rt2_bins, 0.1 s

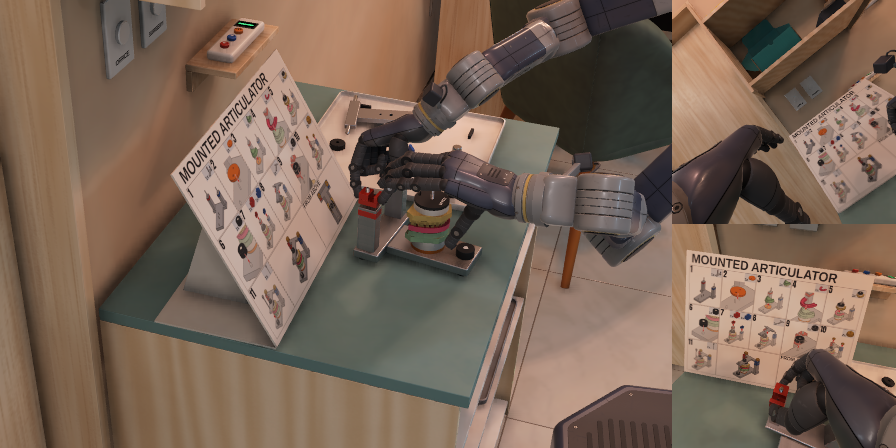R 624 117 121, 15 47 -87, 95 -30 0, 15, tips 17 25 124, 17 65 125, 7 45 63, -10 43 56, -22 42 50. L 532 387 278, 65 -18 -74, -71 19 -68, 96, tips 15 12 123, 21 -106 124, 4 -106 125, -13 -107 122, -28 -104 102. Base. Camera 493 1594 1054, 10 -82 -56, -99 -14 3

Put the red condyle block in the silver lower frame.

0 128 128 127 128 128 128 255 128 128 128 128 128 128 128 128 128 128 128 128 128 128 128 128 128 128 128 128 128 0 128 128 128 128 128 128 128 128 128 128 128 128 128 128 128 128 128 128
